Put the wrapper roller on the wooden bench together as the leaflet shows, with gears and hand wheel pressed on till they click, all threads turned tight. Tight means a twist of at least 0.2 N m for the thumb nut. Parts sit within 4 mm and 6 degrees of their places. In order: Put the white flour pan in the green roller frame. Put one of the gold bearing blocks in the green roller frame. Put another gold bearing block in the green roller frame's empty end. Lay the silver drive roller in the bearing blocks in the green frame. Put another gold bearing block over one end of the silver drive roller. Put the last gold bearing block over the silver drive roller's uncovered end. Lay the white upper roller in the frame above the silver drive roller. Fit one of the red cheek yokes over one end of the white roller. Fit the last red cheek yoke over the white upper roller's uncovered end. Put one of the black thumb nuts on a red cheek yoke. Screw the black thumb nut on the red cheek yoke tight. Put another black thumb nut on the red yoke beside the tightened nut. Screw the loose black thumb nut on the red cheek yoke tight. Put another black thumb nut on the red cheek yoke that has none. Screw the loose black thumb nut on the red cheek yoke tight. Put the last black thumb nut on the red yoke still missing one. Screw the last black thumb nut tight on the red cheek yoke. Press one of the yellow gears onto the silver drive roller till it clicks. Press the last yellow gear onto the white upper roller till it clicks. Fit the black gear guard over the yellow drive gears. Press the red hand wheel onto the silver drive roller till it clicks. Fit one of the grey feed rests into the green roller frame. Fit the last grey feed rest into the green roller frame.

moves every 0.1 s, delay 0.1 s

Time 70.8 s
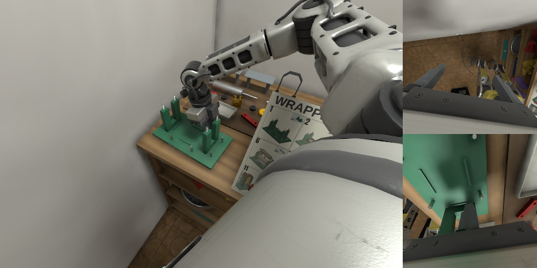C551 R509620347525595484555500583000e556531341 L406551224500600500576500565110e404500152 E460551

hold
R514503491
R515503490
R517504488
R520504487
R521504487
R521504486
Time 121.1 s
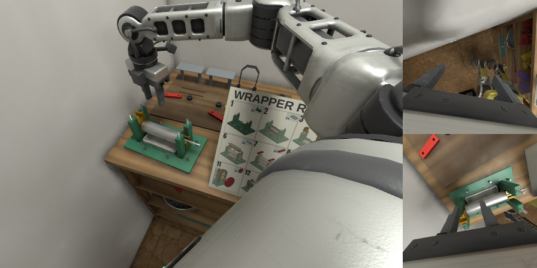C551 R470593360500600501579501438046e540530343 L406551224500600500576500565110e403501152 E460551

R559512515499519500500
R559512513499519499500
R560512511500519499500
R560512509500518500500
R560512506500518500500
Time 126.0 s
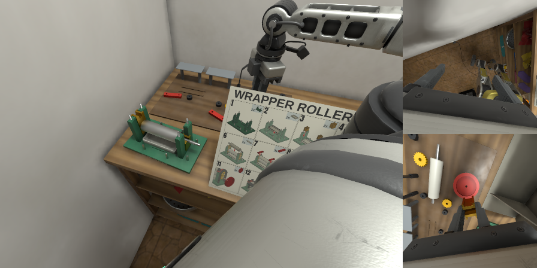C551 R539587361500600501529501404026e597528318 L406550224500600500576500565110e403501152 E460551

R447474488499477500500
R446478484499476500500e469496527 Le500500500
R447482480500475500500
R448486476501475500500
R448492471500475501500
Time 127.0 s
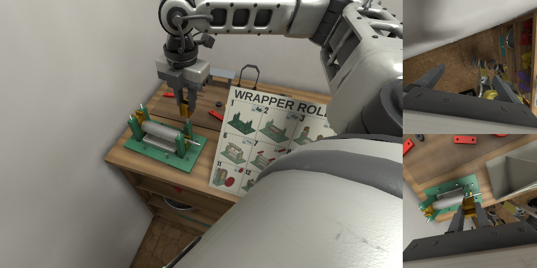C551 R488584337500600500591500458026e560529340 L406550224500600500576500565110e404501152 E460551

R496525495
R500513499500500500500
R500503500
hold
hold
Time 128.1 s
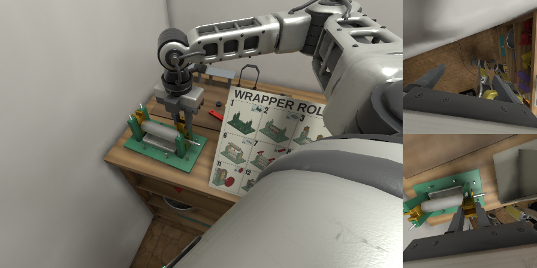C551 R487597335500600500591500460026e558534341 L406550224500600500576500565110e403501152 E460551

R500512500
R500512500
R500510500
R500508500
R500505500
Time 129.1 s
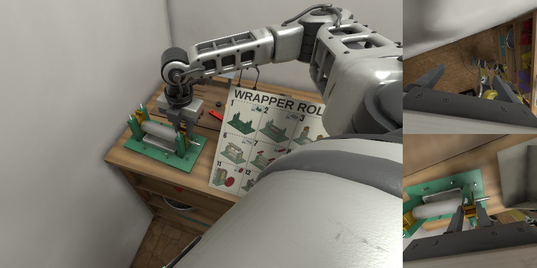C551 R487604335500600500591500460058e558536341 L406550224500600500576500565110e403501152 E460551

R501498501
R502490503500501500500
R505484508500504500500
R512490523500512500500
R520501539499519500500
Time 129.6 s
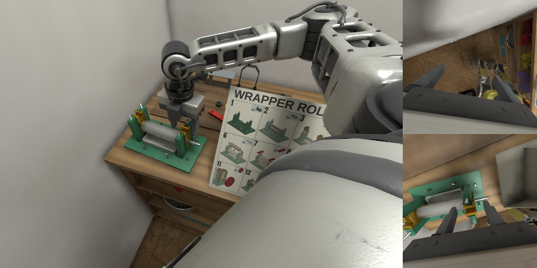C551 R489600338500600500589500455060e561534340 L406550224500600500576500565110e403501152 E460551

R527508548500524500500
R532510550500526500500
R535510548500527500500
R538509546500528500500e515498494
R541510543501528500500e516497493
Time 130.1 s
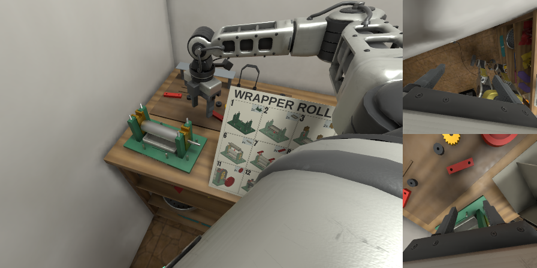C551 R505604364500600499559500420060e571535336 L406550224500600500576500565110e403501152 E460551

R544510541501528500500e515498493
R548510537500528500500
R549509534500528500500
R551510530500527500500
R553510526501526500500
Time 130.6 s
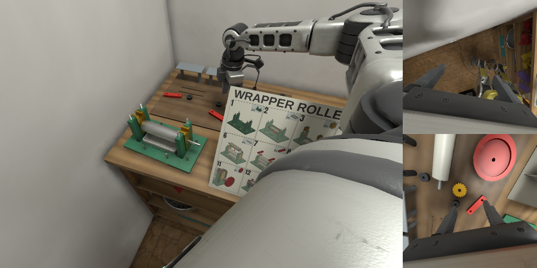C551 R530609384500600499510499401060e578535333 L406550224500600500576500564110e403501152 E460551

R551509522501525499500
R547507518500522499500
R537506512500517500500
R526504507500511500500
R514502503500506500500
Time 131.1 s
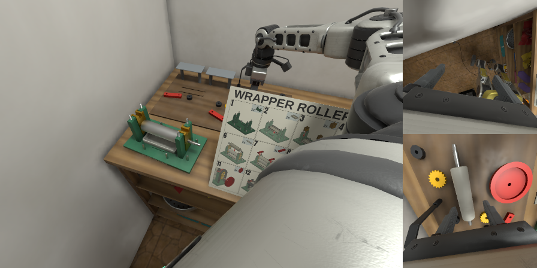C551 R554614394500600500471499404060e581536331 L406550224500600500576500565110e403501152 E460551

hold
hold
hold
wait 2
R499500501
hold
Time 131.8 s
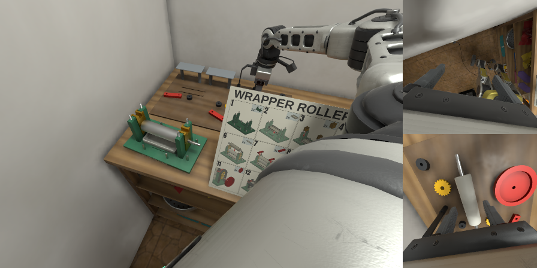C551 R556614394500600500468500405060e581536331 L406550224500600500576500565110e403501152 E460551

R499500500
hold
hold
hold
R500507500
R500515501501499499500
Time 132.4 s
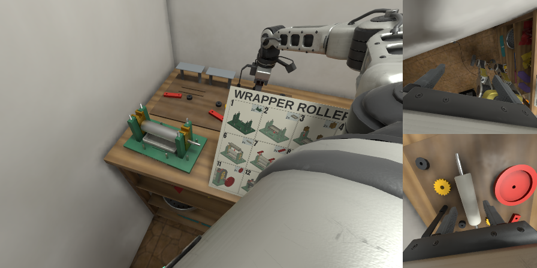C551 R556615395499600500468500405060e581536331 L406550224500600500576500565110e403501152 E460551

R500520501
R501521500
R501518499
R501513500
R500507500
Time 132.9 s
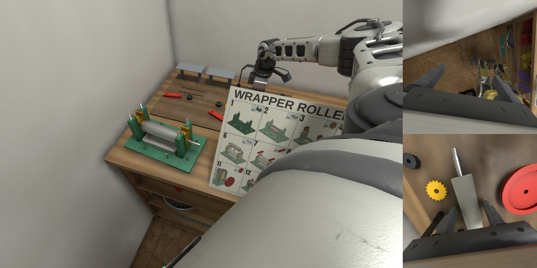C551 R556624395500600500468501405060e578540332 L406550224500600500576500565110e403501152 E460551

hold
R500500500
hold
R500500500500500500460
R500500500500500500460
R500500500500500500460
R500500500500500500490
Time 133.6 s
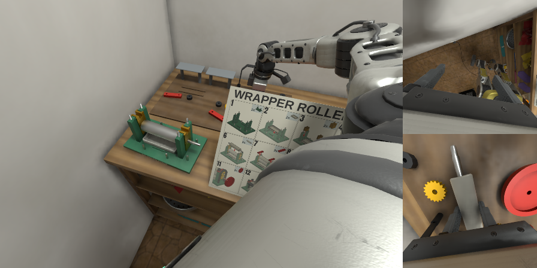C551 R556625395500600501468501405039e578540332 L406550224500600500576500565110e403501152 E460551

R500500500500500500490
R500500500500500500490
R500499500
R498492499
R493485498
R478482497
R464482495500501500500
R452481492e489493508
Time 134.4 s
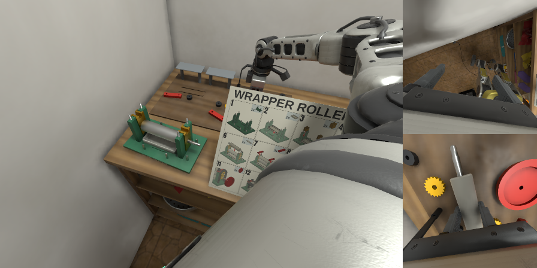C551 R550620393500600501468501405039e578538333 L406550224500600500576500565110e403501152 E460551

R447479488500501500500
R445478485500502500500
R446478483
R447479481500501500500
R448479478500501500500
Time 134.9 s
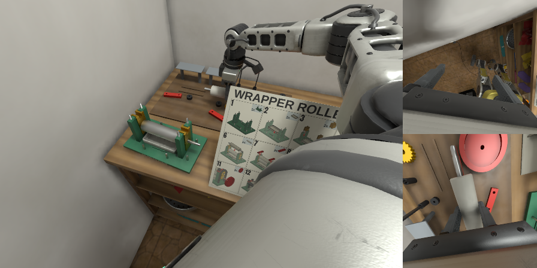C551 R522608386501600501466501406039e570535337 L406550224500600500576500565110e403501152 E460551

R449478475500502501500
R452478472
R453478469499501500500
R454479467499501500500e475494507
R456479465500502500500e476490506
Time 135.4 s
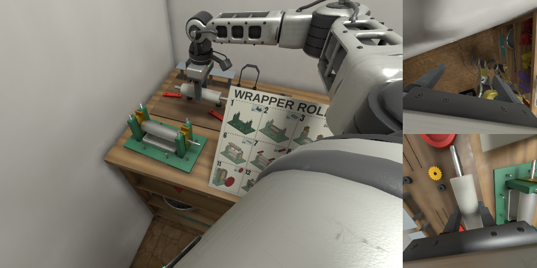C551 R495597371501600500463501407039e558533341 L406550224500600500576500565110e403500152 E460551

R458479463
R460481460500501500500
R462486459499501501500
R468502463499502501500
R475517470
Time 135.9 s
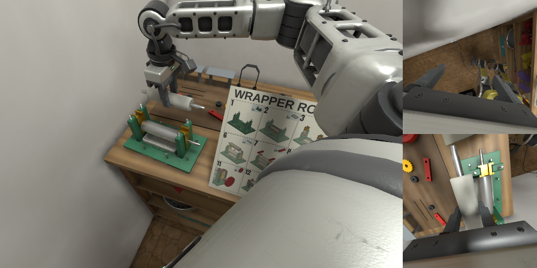C551 R473588350500600500461500408039e544530343 L406550224500600500576500565110e404500152 E460551

R486524482
R495522493500500500500
R499513498
hold
hold
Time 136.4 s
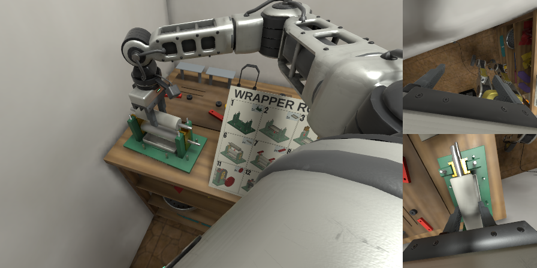C551 R468598343500600500460500408039e539535342 L406550224500600500576500565110e403501152 E460551

hold
hold
hold
R501499501
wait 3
R500502499
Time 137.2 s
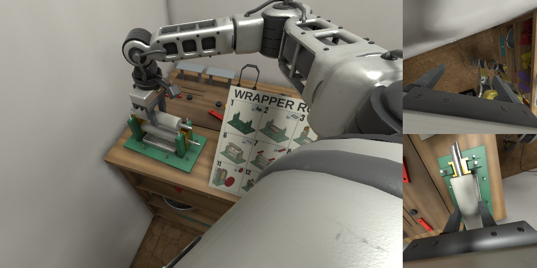C551 R468598344500600500460500408039e540535342 L406550224500600500576500565110e403501152 E460551

R500506499
R500509499
R500509500
R500509500
R500507500
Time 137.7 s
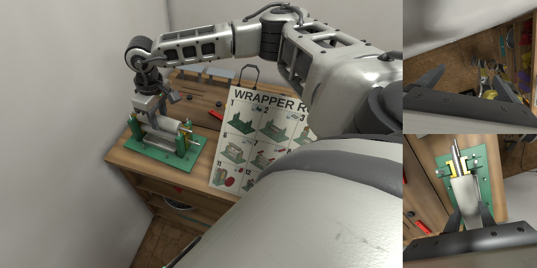C551 R468603344500600500460500408039e539537342 L406550224500600500576500565110e403501152 E460551

hold
hold
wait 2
R500500500500500500540
R500500500500500500540
R500500500500500500540
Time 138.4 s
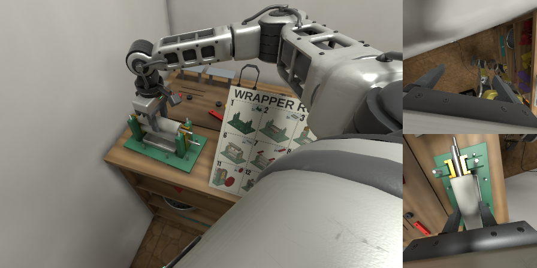C551 R468604344500600500460500408057e539537342 L406550224500600500576500565110e403501152 E460551

R500498499500500500519
R501489499
R502479501500499500500
R510471507500493500500
R520469514500485500500
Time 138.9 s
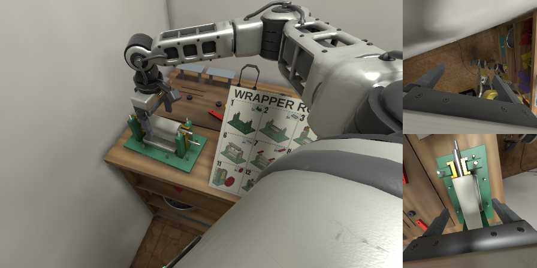C551 R469598344500600500462500408098e542534343 L406550224500600500576500565110e403501152 E460551

R533476522500475500500
R543486529500468500500
R547499531500465500500
R547511531500465499500e536499492
R545522530500467499500e532500491
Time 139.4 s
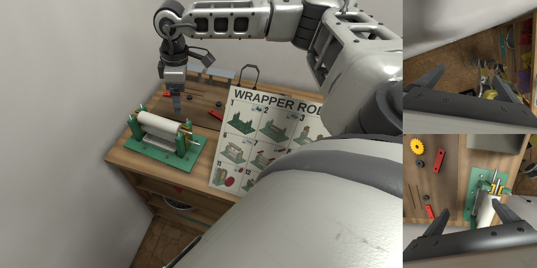C551 R489590358499600500513500401098e561531340 L406550224500600500576500565110e403501152 E460551

R541528528500469500500e526506491
R538535525500471500500e520510492
R534540523500473500500e513510494
R529541519500478500500e506509497
R523538515501483500500
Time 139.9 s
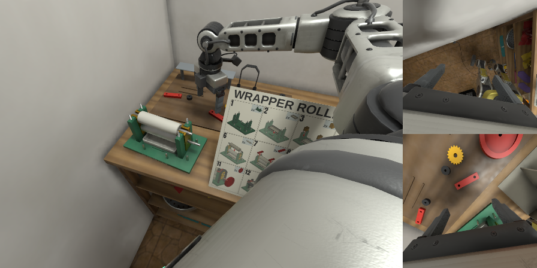C551 R510608372500600500562500422098e571535337 L406550224500600500576500565110e403501152 E460551

R515531510501488500500
R508523506500493500500
R503513502
hold
hold
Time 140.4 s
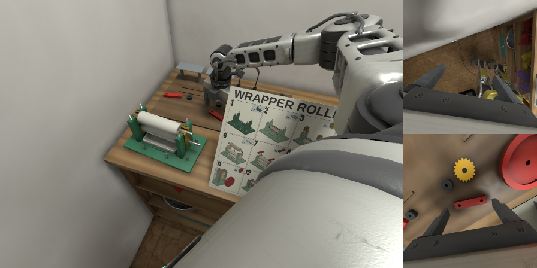C551 R516621375500600500573500432098e570538336 L406550224500600500576500565110e403501152 E460551

hold
R501507501500499500500
R502513501
R502515501500499499500
R500512500
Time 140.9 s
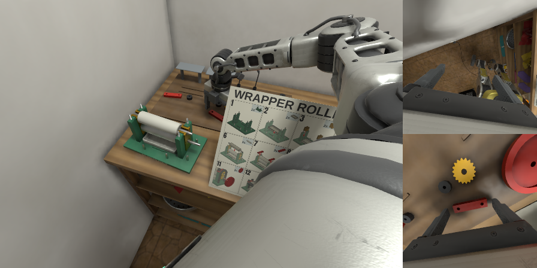C551 R517625376500600500574500433098e569540337 L406550224500600500576500565110e403501152 E460551

R499507500
hold
hold
hold
R500500500500500500476
hold
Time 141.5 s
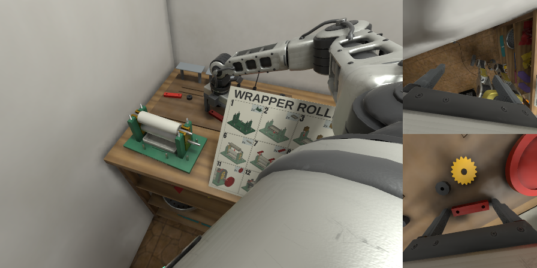C551 R517627376500600500574500433086e568540337 L406550224500600500576500565110e403501152 E460551

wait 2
R500499500
R500498500500500500492
R499492499501501500500
R497483497501503500500
R493472491500509500500
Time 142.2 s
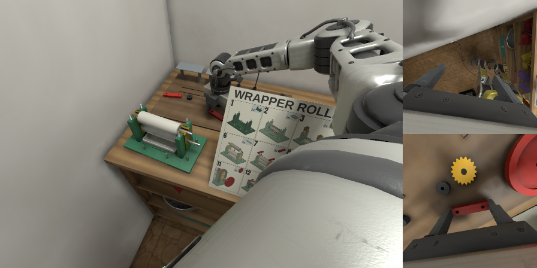C551 R516625375501600501573500432080e569539336 L406550224500600500576500565110e403501152 E460551

R488464484499515500500
R483457477500520500500
R479454472500524500500
R477455468500528500500
R475459466499531500500
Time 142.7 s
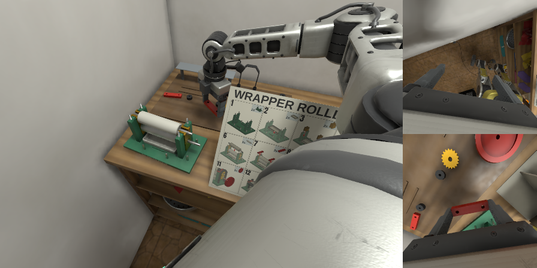C551 R508603364501600501546501411080e572533336 L406550224500600500576500565110e403501152 E460551

R471466462499534500500
R469474458500537500500e482491508
R469486458500537500500
R472497461500535500500
R478504470499528500500
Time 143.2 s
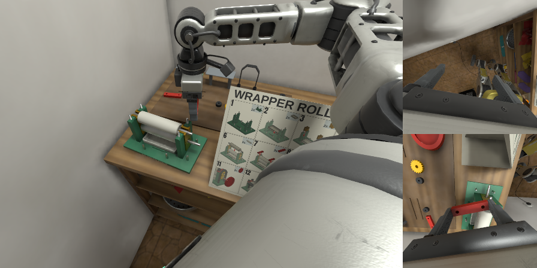C551 R492590343501600500483501401080e563530340 L406550224500600500576500565110e403501152 E460551

R485507479499520501500
R492505489500510501500
hold
R500499500500501500500
hold
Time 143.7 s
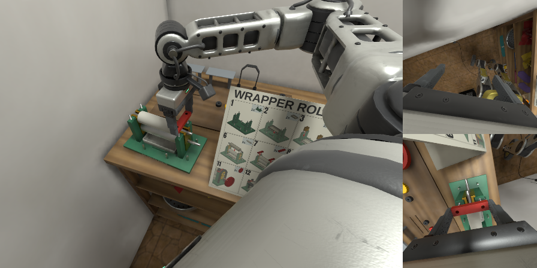C551 R487592335500600500460500408080e558532341 L406550224500600500576500565110e403501152 E460551

hold
R500505501500499500500
R501510501
R501513500
R500513500
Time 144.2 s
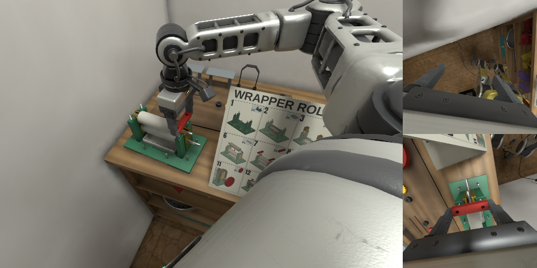C551 R487595335500600500460500408080e558533341 L406550224500600500576500565110e403501152 E460551

R500512500
R500510500
R500506500500500501500
hold
hold
